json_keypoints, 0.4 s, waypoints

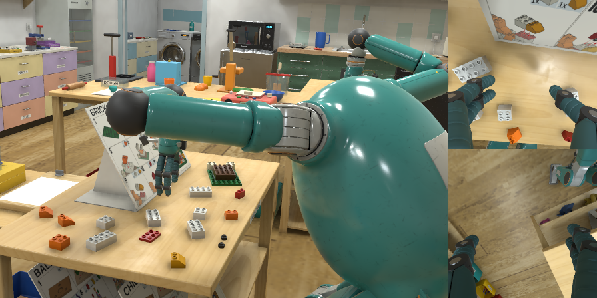R 248 -461 944, 0 1 -100, 0 100 1, 126, tips 0 -75 146, 12 74 147, -12 74 147. L 451 213 791, 1 -1 -100, 45 -90 1, 80, tips 0 49 145, 12 -48 147, -12 -48 146. Base. Camera -402 1117 1251, 58 -77 -28, -79 -61 5
{"right": {"points": [247.6, -462.4, 1063.7, 248.1, -534.5, 943.2, 248.0, -388.4, 944.3], "thumb": [0.0, -74.9, 145.6], "index": [11.5, 73.6, 146.7], "middle": [-11.5, 73.6, 146.7]}, "left": {"points": [450.2, 213.5, 911.2, 473.6, 167.9, 791.7, 429.0, 257.6, 790.7], "thumb": [0.0, 49.1, 145.4], "index": [11.5, -47.8, 146.9], "middle": [-11.5, -48.4, 146.5]}, "base": [0.0, 0.0, 0.000]}

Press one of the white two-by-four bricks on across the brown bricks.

{"right": {"points": [247.7, -462.2, 1063.5, 248.1, -534.6, 943.1, 248.0, -388.5, 943.9]}, "left": {"points": [416.8, 306.5, 898.9, 456.8, 275.5, 779.2, 378.4, 337.5, 778.6], "thumb": [0.0, 49.1, 145.9], "index": [11.5, -48.2, 146.9], "middle": [-11.5, -48.5, 146.4]}, "base": [-0.1, 0.1, 0.000]}
